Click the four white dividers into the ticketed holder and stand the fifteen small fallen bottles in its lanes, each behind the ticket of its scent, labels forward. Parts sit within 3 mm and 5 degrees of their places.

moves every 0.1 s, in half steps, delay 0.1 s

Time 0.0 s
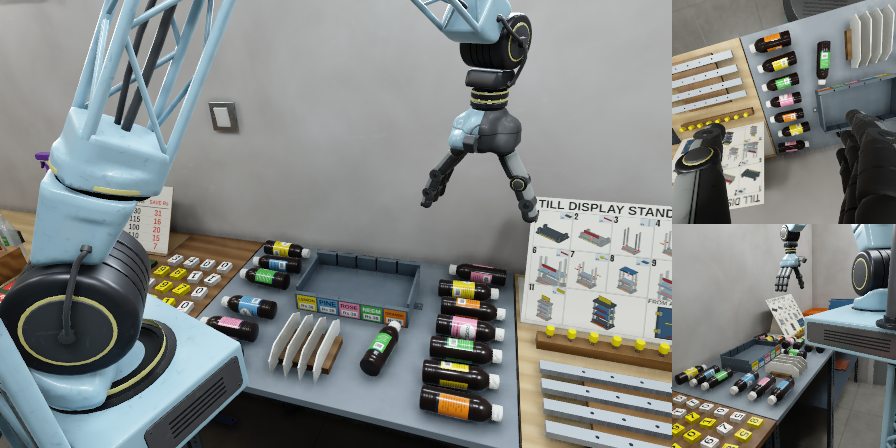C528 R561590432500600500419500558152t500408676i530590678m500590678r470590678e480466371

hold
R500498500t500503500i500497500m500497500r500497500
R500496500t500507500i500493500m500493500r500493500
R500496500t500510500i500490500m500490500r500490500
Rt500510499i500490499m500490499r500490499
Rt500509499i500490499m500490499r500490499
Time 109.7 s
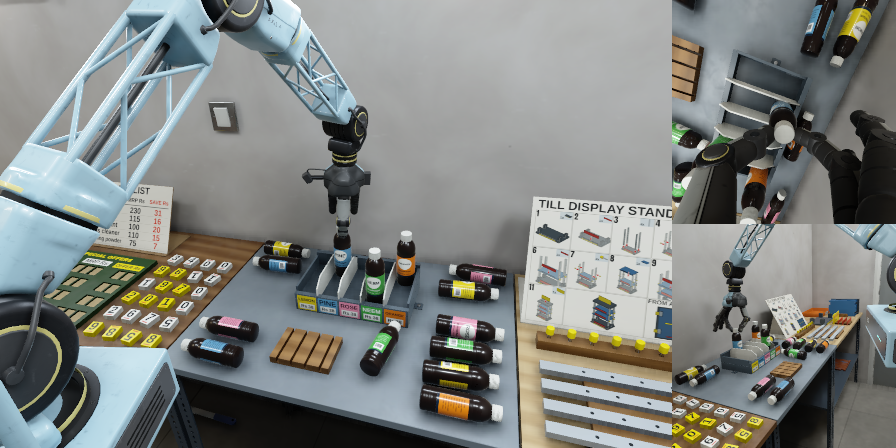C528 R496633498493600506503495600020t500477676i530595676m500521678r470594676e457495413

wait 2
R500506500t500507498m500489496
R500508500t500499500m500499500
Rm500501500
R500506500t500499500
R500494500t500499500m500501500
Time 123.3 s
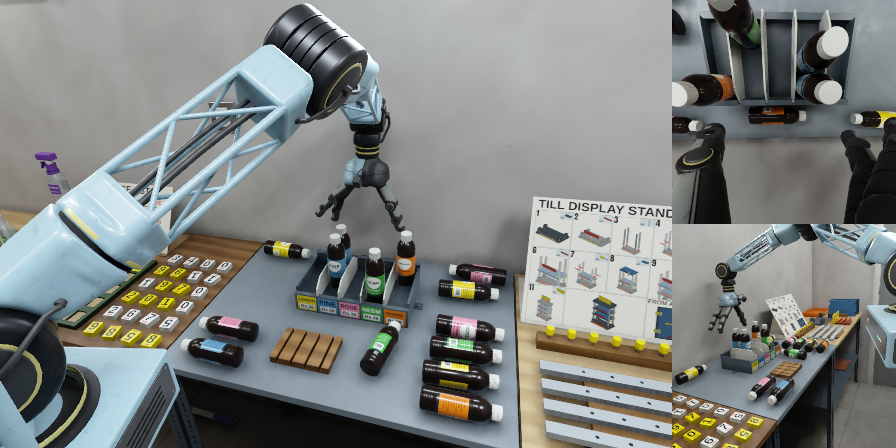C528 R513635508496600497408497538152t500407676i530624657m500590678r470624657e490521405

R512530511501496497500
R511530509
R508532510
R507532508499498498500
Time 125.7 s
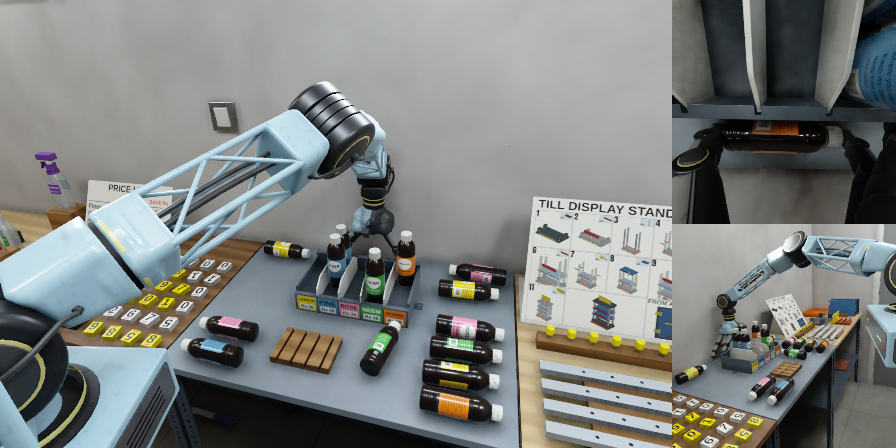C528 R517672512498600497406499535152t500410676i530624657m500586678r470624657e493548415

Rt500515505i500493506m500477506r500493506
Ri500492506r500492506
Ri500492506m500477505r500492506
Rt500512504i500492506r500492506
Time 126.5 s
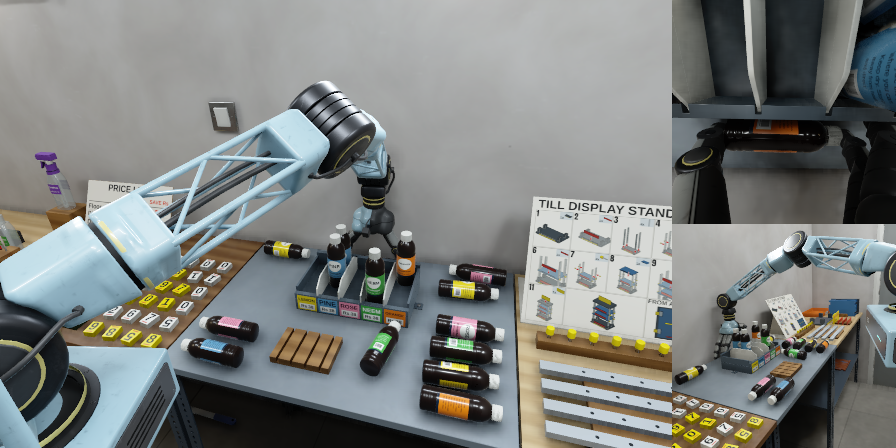C528 R517671512497600497406498535147t500412678i530607670m500583680r470607669e493548415

R499396498i500492504r500492505
R497376499i500493504r500491504
R494364500
R489366498i500496502r500496502e488430472
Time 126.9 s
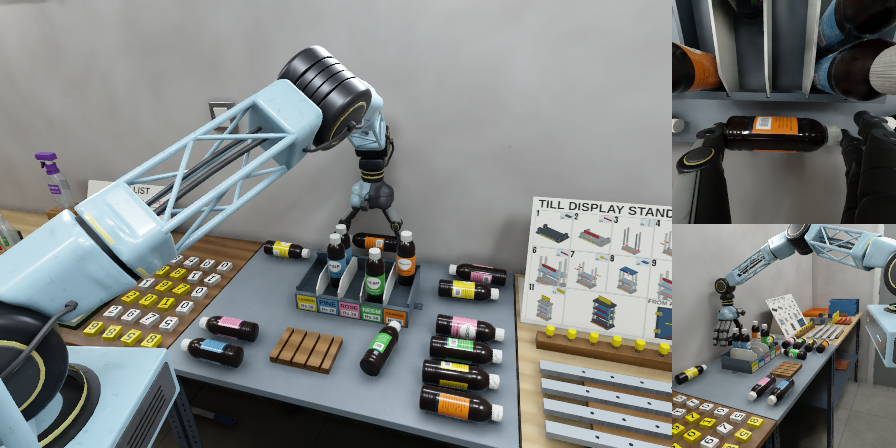C528 R516649512498600497406499535145t500414678i530598675m500583680r470597675e492535412

R475370494
R457378491
R428394487
R402418481
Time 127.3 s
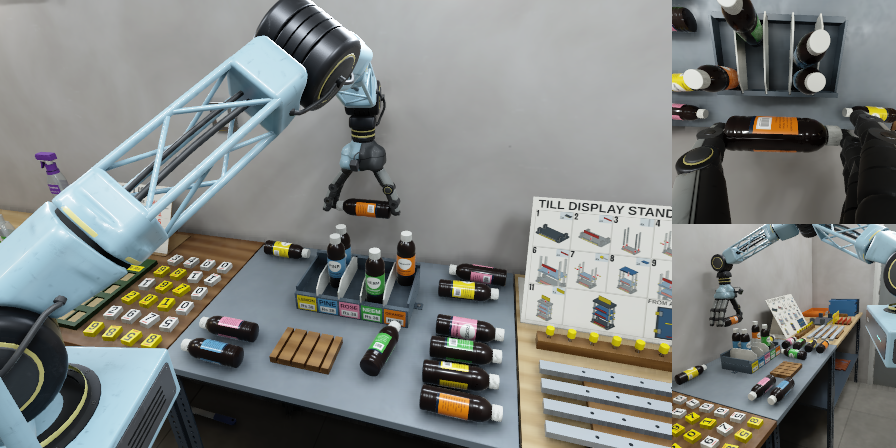C528 R509622510498600498406499535146t500414678i530595676m500583680r470595676e488518405

R387452478
R377480474e466442480
R371504474
R373518474
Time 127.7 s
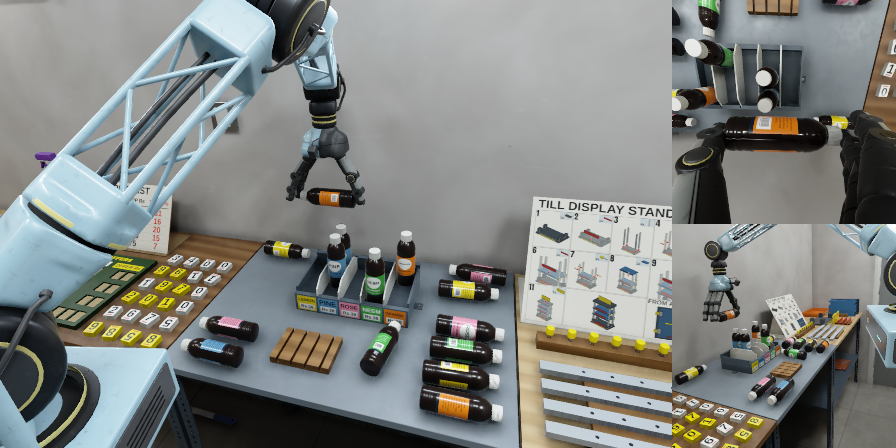C528 R485613505498600497406499535146t500414678i530595676m500583680r470595676e479502400

R375532475
R380542476
R387558478e473496520
R398574480e481510530
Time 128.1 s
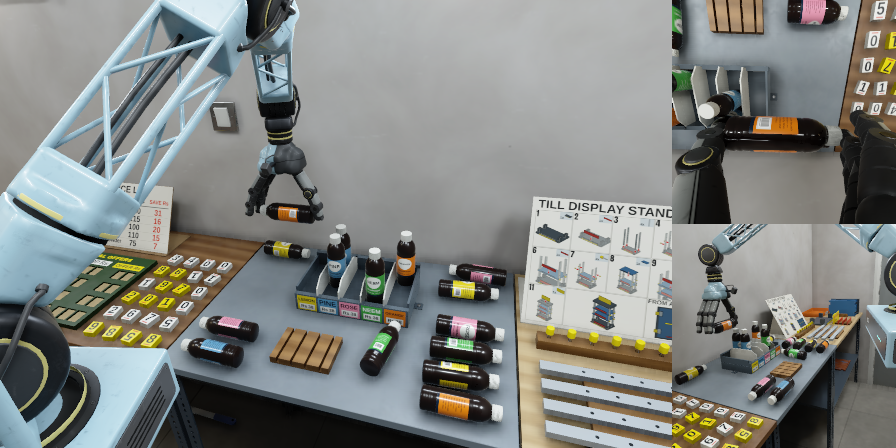C528 R458621500498600497406499535146t500414678i530595676m500583680r470595676e471495401

R420596483e486526541
R441610488e491540548
R466622493e499556551
R484622495e502562550
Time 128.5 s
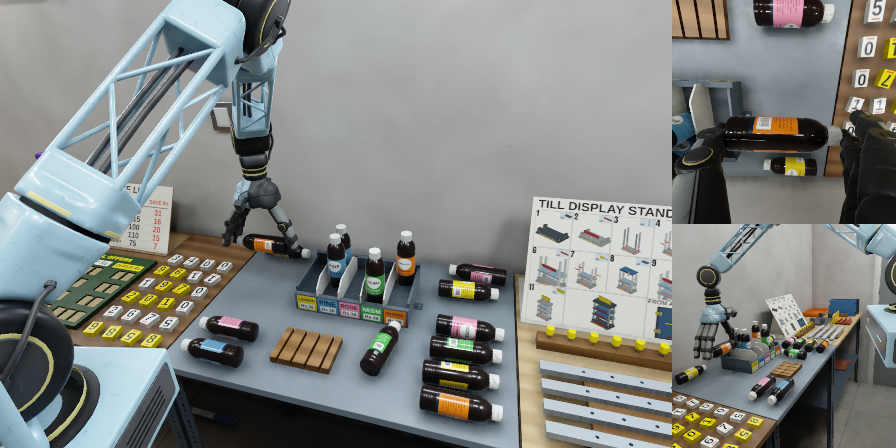C528 R442643497497600497406499535146t500414678i530595676m500583680r470595676e467500410

R494604496e504556541
R499576498e504544530
R502538499
R500510500
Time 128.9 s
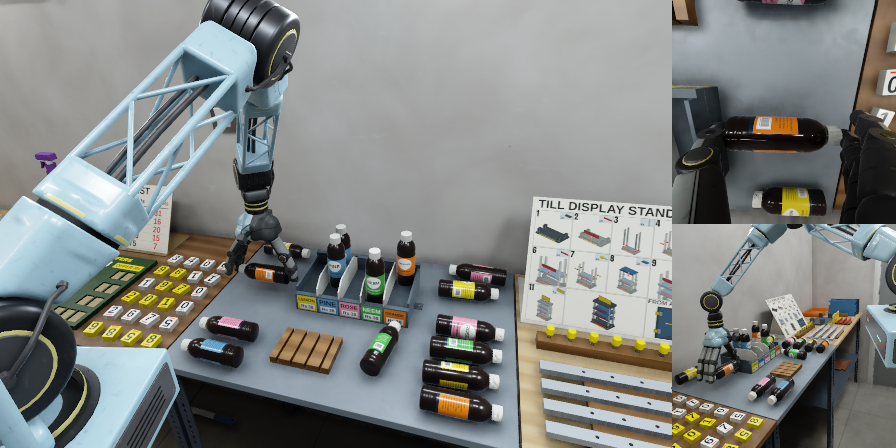C528 R441664496497600497406499535146t500414678i530595676m500583680r470595676e468513420

hold
hold
hold
hold
R502506499
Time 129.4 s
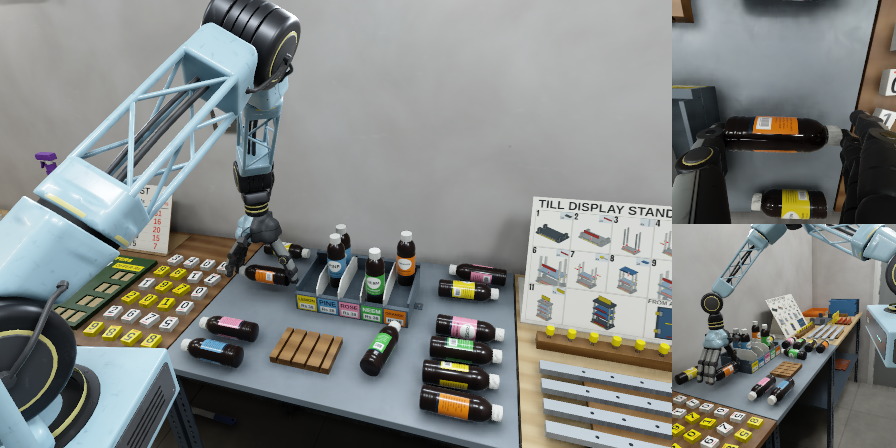C528 R441664496497600497406498535146t500414678i530595676m500583680r470595676e468513420

R502516499
R502524499
R502524499501502497500
R500520500
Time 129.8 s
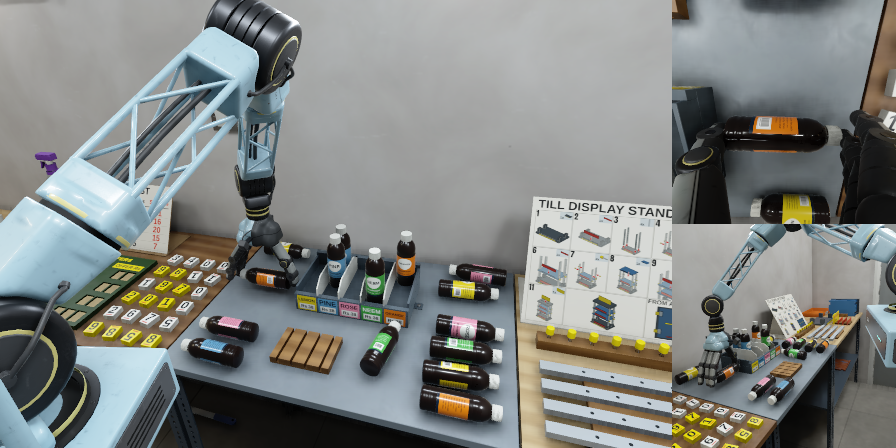C528 R441667496497600497406498535146t500414678i530595676m500583680r470595676e468515421

R498514501500500500500
R502510499
R502506499
hold
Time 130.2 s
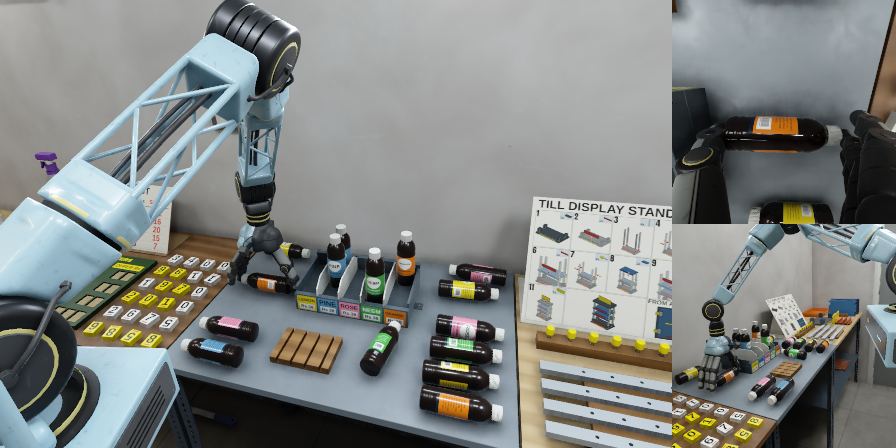C528 R441671496498600497407499536146t500414678i530595676m500583680r470595676e467517423

hold
hold
R499504498t500506502m500490503
Rt500501500m500500501
Rt500499500m500501500
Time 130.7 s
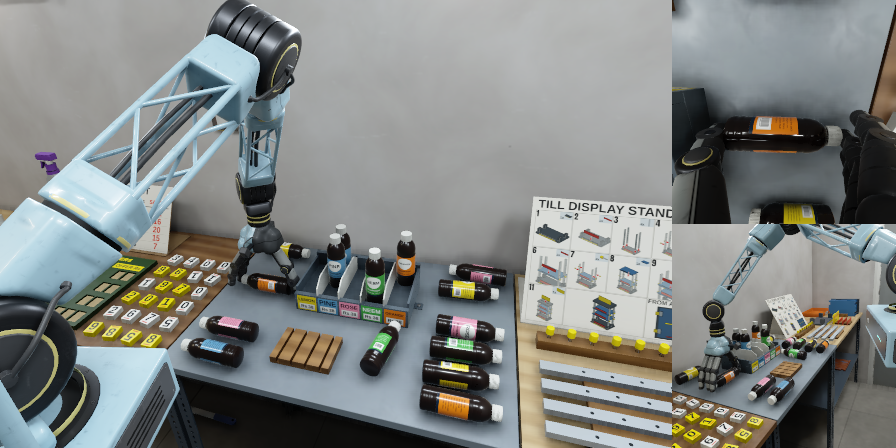C528 R441672496497600497407498536147t500413678i530595676m500584680r470595676e467518423

R500502500
R500494500t500499501m500499501
R500484500
R500472500t500502501
R500464500m500498501
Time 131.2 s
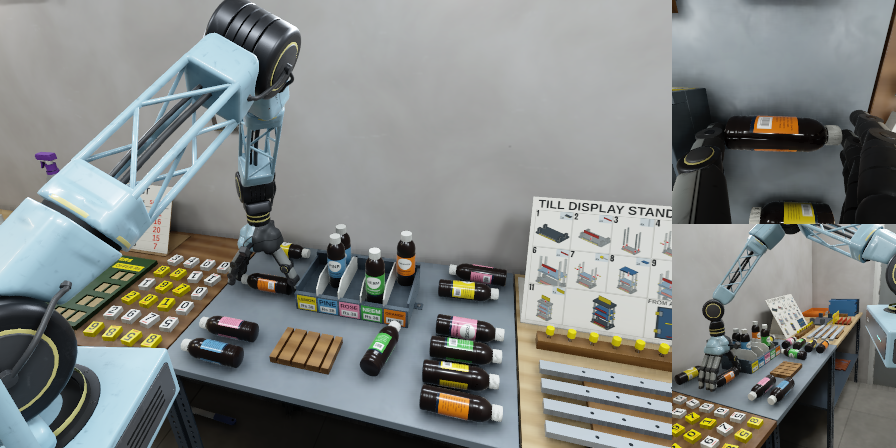C528 R441670496498600497407499536152t500410677i530595676m500587680r470595676e467517423

R500458500t500501500
R500454500t500498499i500515492m500502499r500514492
R498452501t500496498i500519489m500504498r500519489
R500450500i500519489m500505498r500520488e503474478
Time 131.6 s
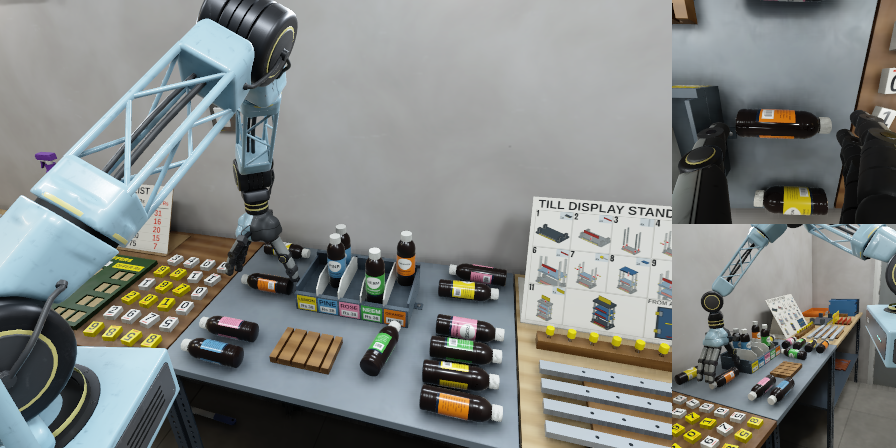C528 R441662496498600497407499536150t500412678i530597675m500585681r470597675e467511419

R499450498t500497499i500516489r500517488e503474478
R500450500500502500500t500500499i500513490m500501499r500513490e499472479
R496456501502512499500t500504499m500496499
R491466503506524500500t500508500m500492500
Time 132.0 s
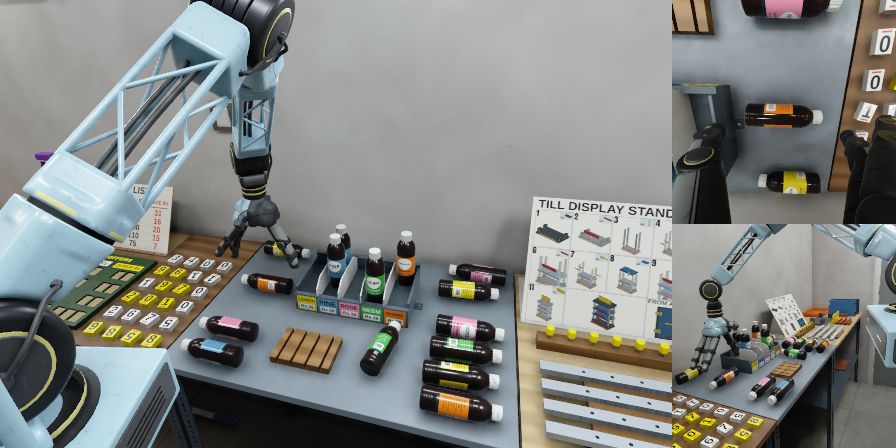C528 R441651496498600498407499536152t500408676i530620661m500589679r470621660e467505415

R480478505510540499500t500510500m500490500
R470490506513554495500t500510500m500490500
R467504507514560493500t500509499m500490499
R467512509514558493500t500507499m500490499
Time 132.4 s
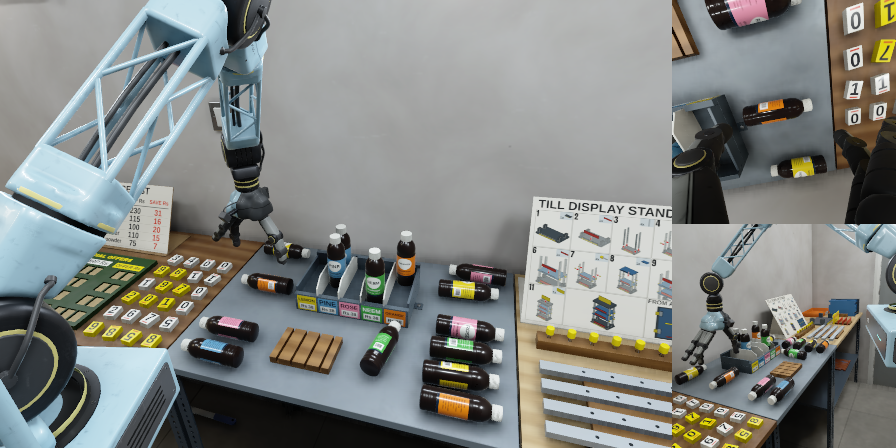C528 R437646497500600505421497561135t500419676i530624658m500578679r470625657e458497413

R471516508512554492500t500506500m500490500
R475516507512550492500t500506500m500490500
R475516507509546490500t500507500m500489500
R477518506509544489500t500508500m500488500e408498527
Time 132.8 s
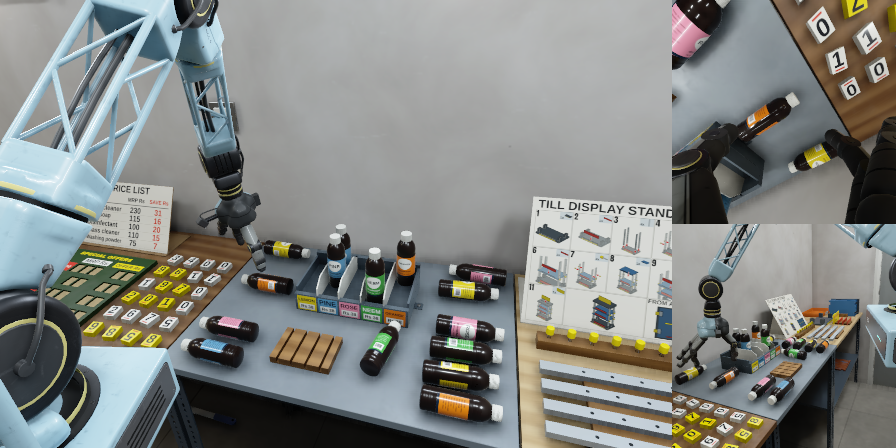C528 R431649499508599513452493587115t500427676i530624658m500566678r470625657e439491418

R479520507507544489500t500508500m500488500e408506527
R479520507507546489500t500508500m500488500e404512529
R479520507506548487500t500509500m500488500e403518531
R479524505504550486500t500509500m500489500e404526533
